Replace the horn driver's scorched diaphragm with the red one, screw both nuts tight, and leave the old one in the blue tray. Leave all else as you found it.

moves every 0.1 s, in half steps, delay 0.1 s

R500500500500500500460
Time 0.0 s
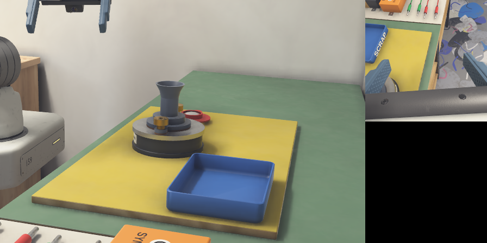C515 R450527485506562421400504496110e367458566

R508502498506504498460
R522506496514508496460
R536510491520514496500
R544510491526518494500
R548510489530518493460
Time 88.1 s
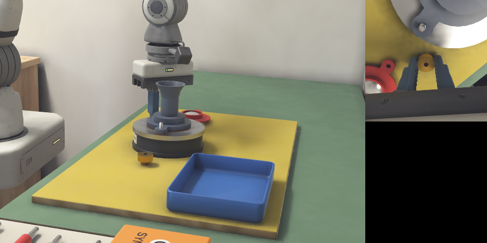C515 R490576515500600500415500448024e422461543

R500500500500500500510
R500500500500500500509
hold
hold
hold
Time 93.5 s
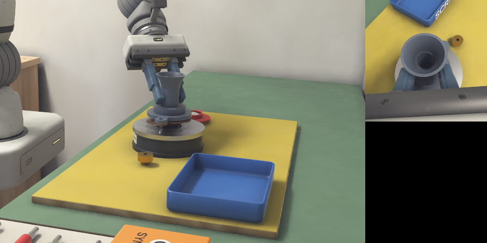C515 R495556489530570435409500458031e409457549

R498486496498514500500
R496484496498518500500
R498484496496520500500
R500484498498518500500
R500484502500518500500
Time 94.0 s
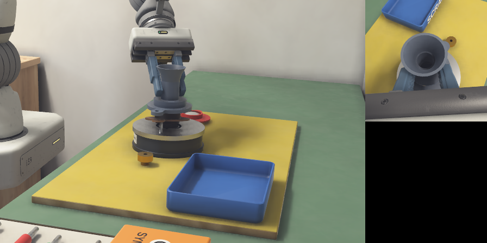C515 R495553488520569430404499472031e411457550

R498484500500516500500
R500490500500510500500
R500494502
R498496500500502500500
hold
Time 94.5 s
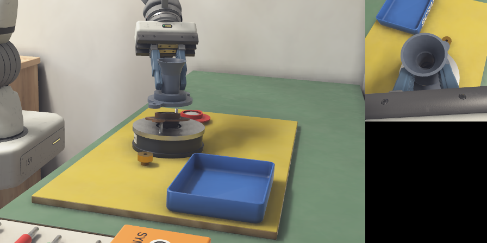C515 R495550488513569429402500481031e413457550

R500500500
R502498502
R516494512500494500500
R536492523500490500500
R563496541500484500500
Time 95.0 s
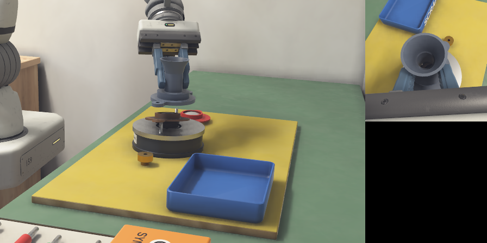C515 R497550490515569429402499479031e413457550

R585504557500476500500
R593518562500474498500
R589536558500476498500
R567562543500482500500
R542580527500488500500
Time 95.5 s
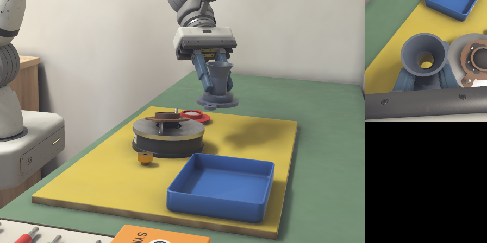C515 R519555504528569433408500460031e424461551

R520570514500492498500
R506548504
R498522500500500500500
hold
hold
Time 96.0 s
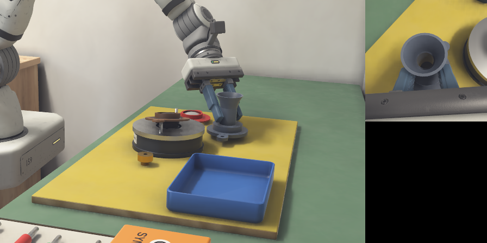C515 R523569506531569435410500457031e436466551

R498498500
hold
R500504500
R500510500498500500500
R500514500
R500512500
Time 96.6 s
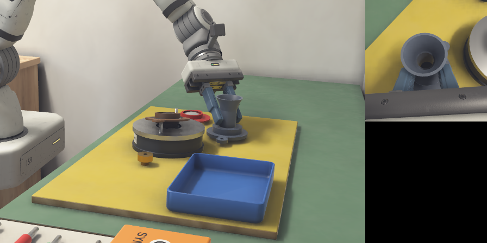C515 R523570506531569434410499457031e437466551

R498508500
hold
R498500500498500500500
R500500500
hold
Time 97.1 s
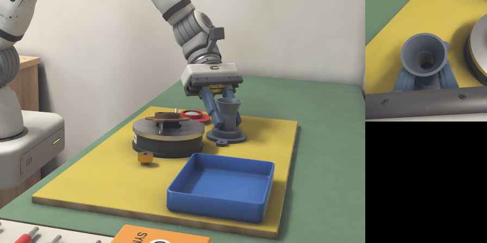C515 R523571506531568434410499457031e438467551

R500502500500500500531
hold
hold
hold
hold
hold
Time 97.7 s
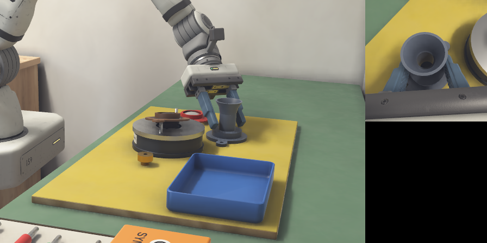C515 R523572506531568434410499457054e438467551

hold
hold
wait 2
R498484506
R494464512
R488438522
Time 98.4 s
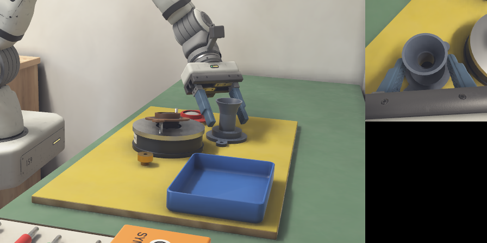C515 R523570507531568434410499457062e437466552

R480420526500500500503
R460416517
R438426497
R421456471502500500500
R413486454
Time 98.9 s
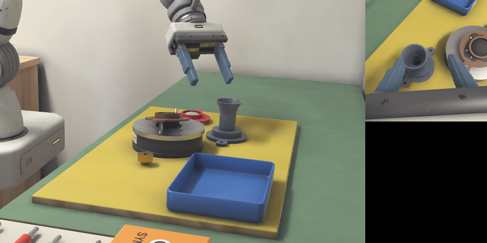C515 R512550510532568434410500456065e419459554

R415506443502500502500
R421512445502502502500
R443516455
R465516469
R486510482
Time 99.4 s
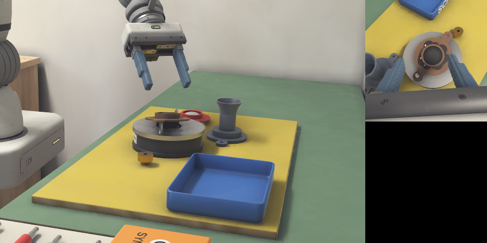C515 R493553497531570435410500457065e403456553

hold
hold
hold
R498496506490500500500
R494492512482498498500
R494492514478498496500
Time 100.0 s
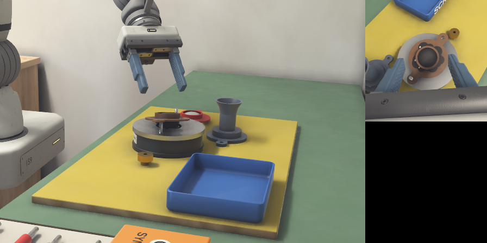C515 R491553496531568433410499457065e403456553

R496496510478500496500
R500500506486500498500
R500500502494500500500
R498498500
hold
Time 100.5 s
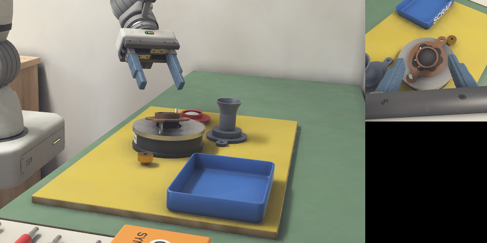C515 R491552498532557424410494457065e404456553

R500502498500500500495
R504510488
R510522476
R515534464500500500496
R517540460
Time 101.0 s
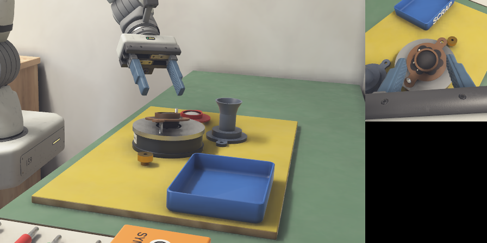C515 R492555495532557424410494457056e407456552

R513536470
R508526484
R502512494
hold
hold
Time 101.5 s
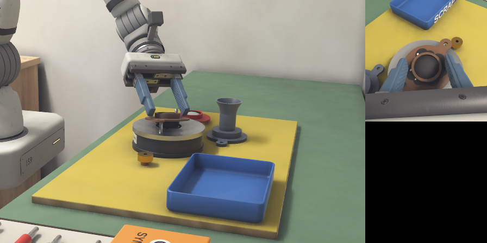C515 R494562489532557424410494457056e416458549

R498500500500500500495
hold
hold
R500498500500500500495
R500498500500500500495
R500500500500500500495
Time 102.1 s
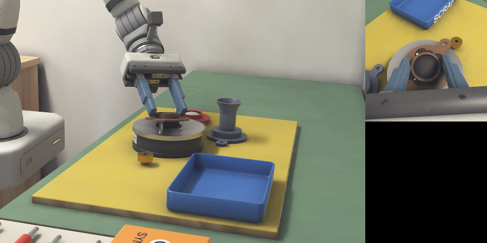C515 R494562489532557424410494457046e416458549

R500500500500500500495
hold
R500500500500500500495
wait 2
R500494500
R500488500
R500480500
R500474500
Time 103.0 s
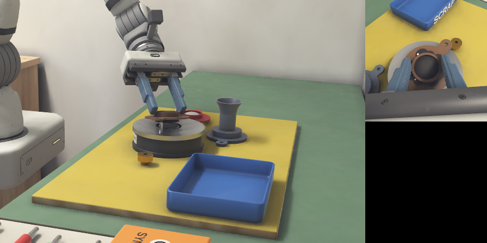C515 R494561489532557424410494457045e415458549

R500472500
R500474498
R506478486502500500500
R513486468
R525496442506500502500
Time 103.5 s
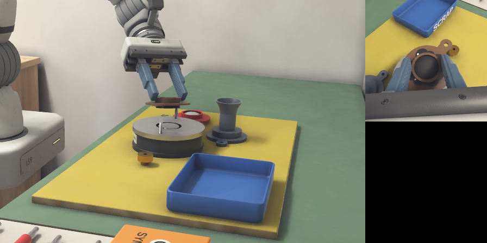C515 R495554488532557425410494457045e411457550

R535502421508500502500
R538504409508500502500
R540506407508498502500
R540506407508498502500
R540506407508500502500
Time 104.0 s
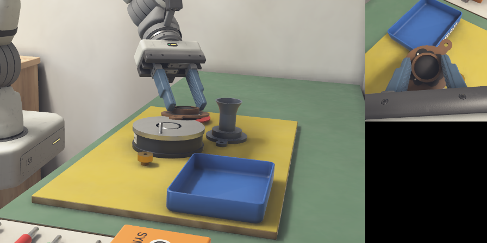C515 R503555468531563429410496456045e420460541

R540508407508500502500
R540510407508500500500
R538516411508498500500
R535522421506498502500
R523526446504500502500
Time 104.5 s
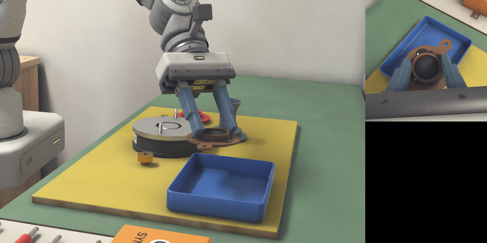C515 R514558443531569434410498456045e432468527

R512526472
R504516490
R502506498
hold
hold
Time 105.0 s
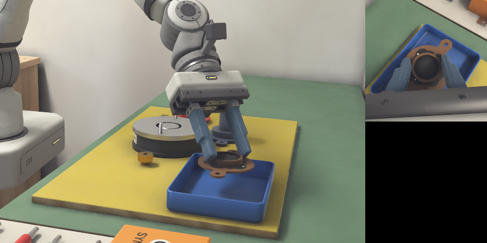C515 R518563435530570436410498456045e437473521

R500514504502500500500
R500526506
R500536506
R500536504
R500528504502500500500
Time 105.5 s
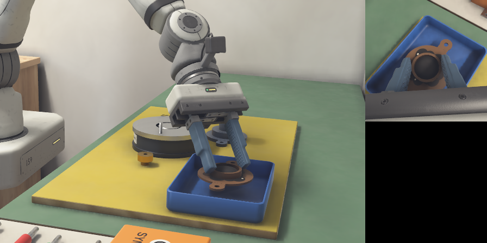C515 R518569436530571436410498456045e438474520

R500520502
R500510502
R500504500
hold
hold
R500500500500500502511
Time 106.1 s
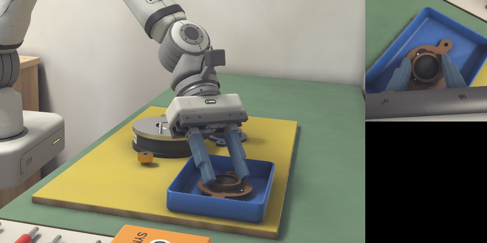C515 R518573436530571437410499456045e440476519

hold
R500500500500500500500
hold
hold
hold
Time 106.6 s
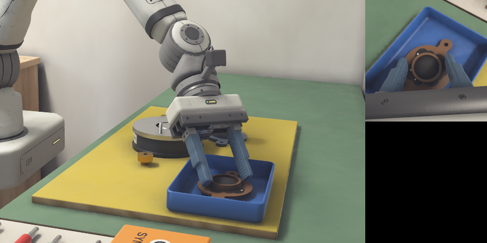C515 R518573436530572437410498456056e440476519

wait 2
R498484508500500500509
R496470522500498500500
R491462552
R487462578500496500500
R484468596500496500500
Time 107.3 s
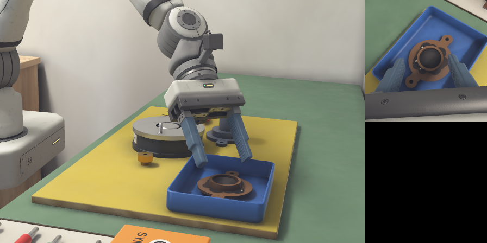C515 R516567444531571437411498455065e437472523

R482474602500496498500
R484478604500494498500
R484478604500494500500
R482478604500494500500
R482480604
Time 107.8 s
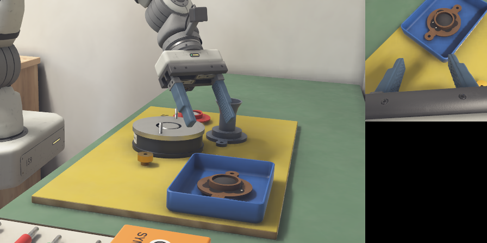C515 R512560471535571438413499450065e426463538

R484478604500496500500
R484478604500494500500
R484480604502494500500
R482480604502496500500
R484478604500494500500
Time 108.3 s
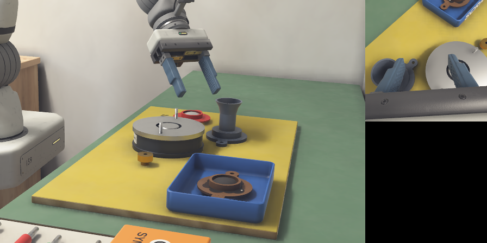C515 R507554499538570440416499446065e413458550

R484478604500494500500
R484478604502496500500
R484480604502496500500
R484492604500494500500
R486508600500494500500
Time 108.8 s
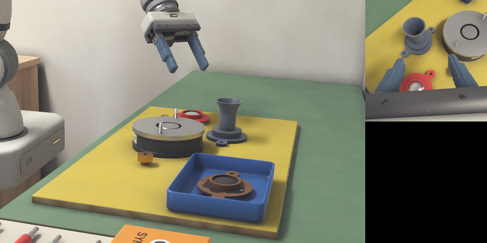C515 R503548527541570441418500442065e402456556

R493540576
R499566548502498500500
R502566522
R502544506
R500522500
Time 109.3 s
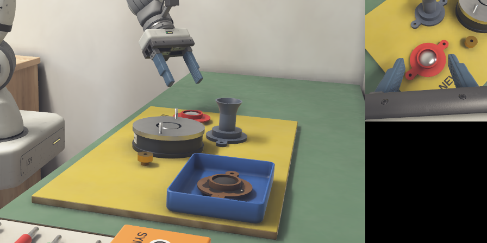C515 R501560542543570442420500440065e408456559

hold
hold
hold
R508512490500498500495
R514528480
R520544472
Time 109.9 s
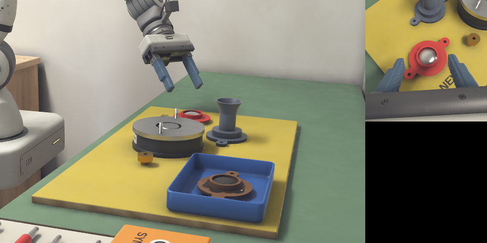C515 R502562541543570443420500440065e411457560

R521548470500500500496
R518542476
R510528486
R504514494
hold
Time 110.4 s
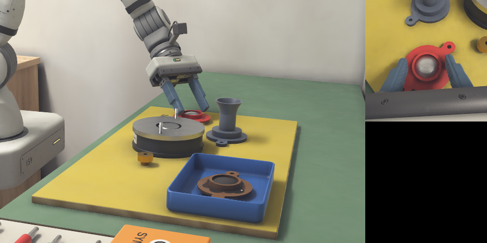C515 R506573534543570443420500440056e423460560

hold
R500498500500500500495
hold
hold
R500500500500500500495
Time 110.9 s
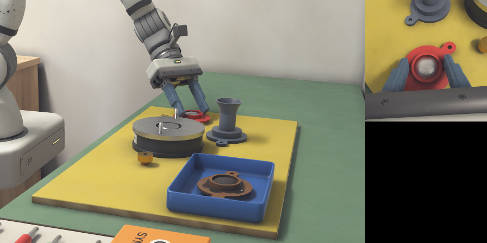C515 R506574534543570443420500440051e423460560

hold
R500500500500500500495
hold
R498500500500500500495
hold
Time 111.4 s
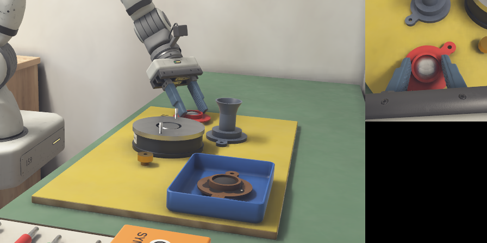C515 R507574534543570443420500440045e423460560

hold
hold
R500484500
R500466496
R496444478
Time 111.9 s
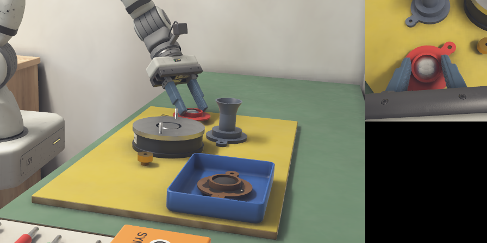C515 R506572534543570443420500440045e422460560

R489432456
R483438432
R479452416
R478466404498502500500
R476474400
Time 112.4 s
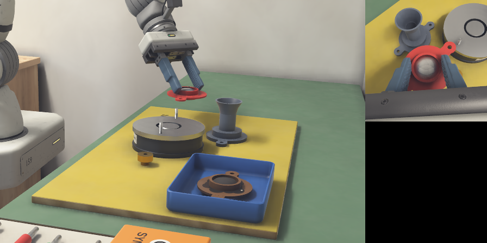C515 R503557518543570443420500440045e407456555

R476480400
R476484402498500500500
R478496410496500500500
R483512424
R489526452
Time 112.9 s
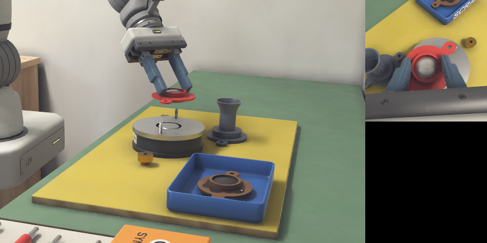C515 R497554493543569442420499440045e402456552

R496530478
R498520494
hold
hold
hold
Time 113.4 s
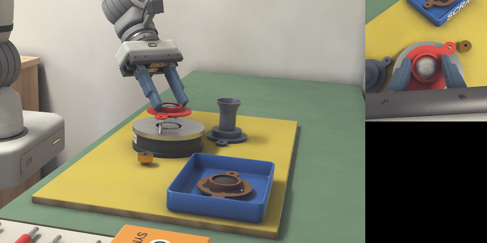C515 R495559488543569442420499440045e406456549

R500504502
R500508502502500500500
R500512500
R500516500
R498518500
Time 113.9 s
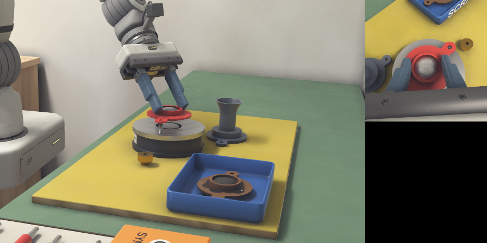C515 R496561488543570443420500440045e407456549

R500518500
R500516500
R500514500
R500508500
hold
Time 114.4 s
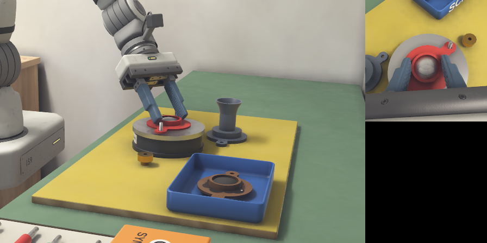C515 R495565488543570442420500440045e411457547

hold
R500500500500498500511
hold
R500500500500500500500
R500500500
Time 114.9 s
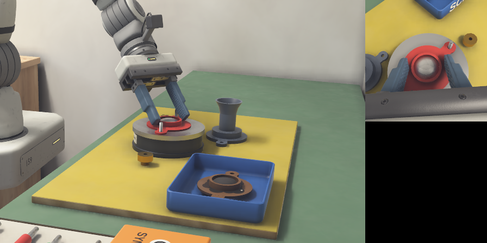C515 R495565488543570443420500439056e411457547

hold
hold
R504486506500500500504
R512470518500502500500
R529460540500504498500
R545460559500506500500
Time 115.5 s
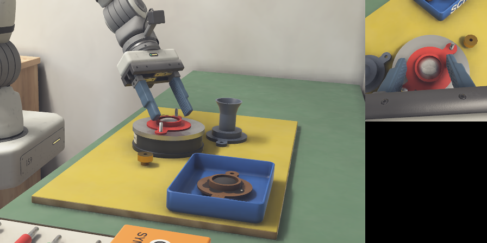C515 R497562490543570442420500440060e409457548

R555464573498508500500
R559472579498508500500
R559482577500508498500
R557490569500506498500
R543504547500504500500
